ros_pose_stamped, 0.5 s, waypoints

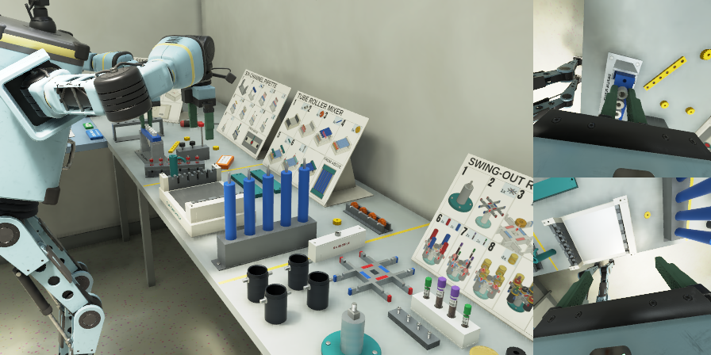R 395 -366 1093, 0 0 -100, 0 -100 0, 110. L 417 320 920, 0 1 -100, 100 2 0, 17. Base. Camera -63 -1651 1508, 42 82 -38, 89 -45 0
right_pose: {position: {x: 0.3951, y: -0.3657, z: 1.0934}, orientation: {x: -1.000, y: 0.000, z: 0.001, w: 0.001}}
right_gripper: {position: 0.1100}
left_pose: {position: {x: 0.4175, y: 0.3198, z: 0.9202}, orientation: {x: -0.701, y: -0.713, z: 0.000, w: 0.003}}
left_gripper: {position: 0.0168}
base: {forward: 0.0000, left: 0.0000, turn_left: 0.000}

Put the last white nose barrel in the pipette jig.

right_pose: {position: {x: 0.3956, y: -0.3657, z: 1.0928}, orientation: {x: -1.000, y: 0.000, z: 0.001, w: 0.001}}
left_pose: {position: {x: 0.4175, y: 0.3197, z: 0.9202}, orientation: {x: -0.702, y: -0.712, z: 0.000, w: 0.004}}
left_gripper: {position: 0.0298}
base: {forward: 0.0001, left: -0.0001, turn_left: 0.000}
